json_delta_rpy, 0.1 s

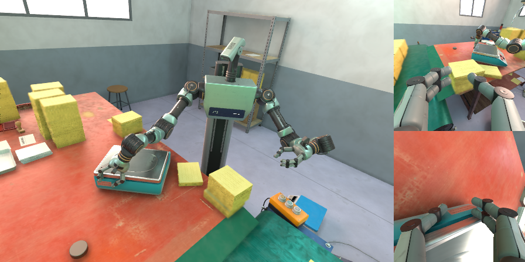R 648 -582 863, 16 -52 -84, -6 -85 52, 45, tips 0 -32 146, 12 30 147, -12 30 147. L 602 198 1040, 30 -92 -25, -95 -31 0, 30, tips 0 24 146, 12 -23 147, -12 -23 147. Camera 1373 -211 1591, -87 2 -50, -2 100 9

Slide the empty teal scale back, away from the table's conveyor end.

{"right": {"position": {"x": -11.4, "y": -4.0, "z": 0.4}, "rotation": {"roll": 0.3, "pitch": 0.0, "yaw": -1.4}, "grip": 0.34}}
